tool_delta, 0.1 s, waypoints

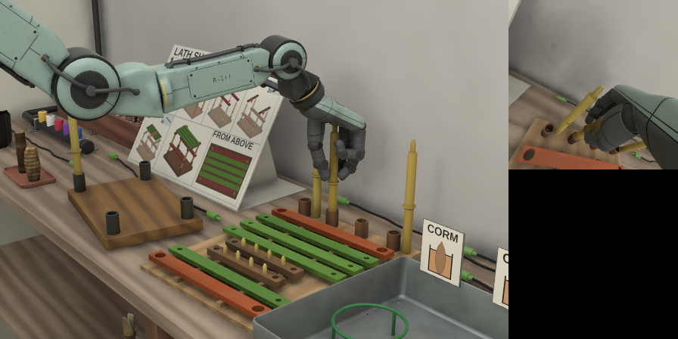R 145 460 1319, 0 100 0, 89 0 45, 11, tips 19 41 149, 31 72 150, 8 72 150, -13 49 80. Base. Camera 585, 0 33 94, 100 1 0

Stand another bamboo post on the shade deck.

R500500499499500500489t500505499i500495499m500496499r500500500
